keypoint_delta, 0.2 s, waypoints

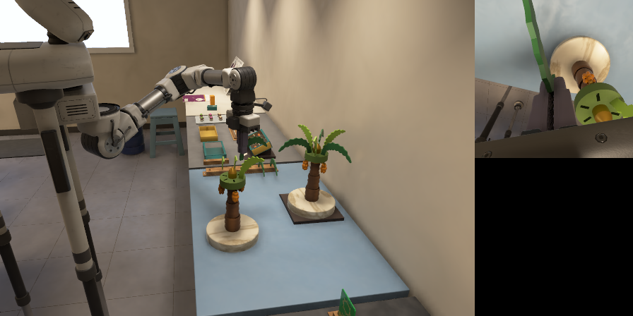R 18 410 969, 0 100 0, 61 0 -79, 3. Base. Camera 674, 0 41 91, 100 0 0

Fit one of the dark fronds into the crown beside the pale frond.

R497499450501499495496499503 B500500500
